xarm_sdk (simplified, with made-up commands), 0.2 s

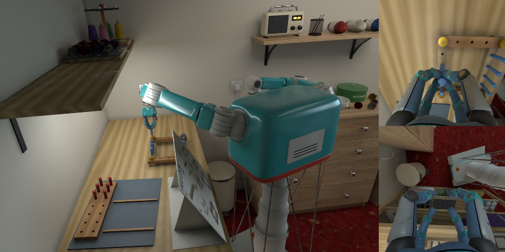R 367 -136 147, -2 1 -100, -50 87 2, 40, tips 0 -27 123, 27 0 123, 0 26 123, -26 0 123. L 588 401 146, 1 0 -100, 40 -92 0, 6, tips 0 11 122, 10 0 122, 0 -9 122, -10 0 122. Base. Camera -718 775 792, 81 -38 -44, -45 -89 -5
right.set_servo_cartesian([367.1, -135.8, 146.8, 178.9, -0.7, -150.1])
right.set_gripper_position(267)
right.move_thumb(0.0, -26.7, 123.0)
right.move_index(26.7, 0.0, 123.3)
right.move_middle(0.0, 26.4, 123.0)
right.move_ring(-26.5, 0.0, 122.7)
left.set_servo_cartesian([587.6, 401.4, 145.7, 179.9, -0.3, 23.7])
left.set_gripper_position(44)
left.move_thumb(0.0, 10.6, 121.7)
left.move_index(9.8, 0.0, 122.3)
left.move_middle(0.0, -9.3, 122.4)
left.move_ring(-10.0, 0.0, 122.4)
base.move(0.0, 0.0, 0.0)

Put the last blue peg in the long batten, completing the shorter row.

right.set_servo_cartesian([367.2, -135.8, 146.8, 178.8, -0.8, -150.2])
right.set_gripper_position(268)
right.move_index(26.8, 0.0, 123.2)
right.move_middle(0.0, 26.3, 123.0)
right.move_ring(-26.9, 0.0, 122.9)
left.set_servo_cartesian([590.6, 399.3, 120.2, 179.9, -0.4, 23.8])
left.set_gripper_position(0)
left.move_thumb(0.0, -3.2, 112.9)
left.move_index(-11.5, 0.0, 108.0)
left.move_middle(0.0, 12.7, 107.4)
left.move_ring(11.3, 0.0, 108.1)
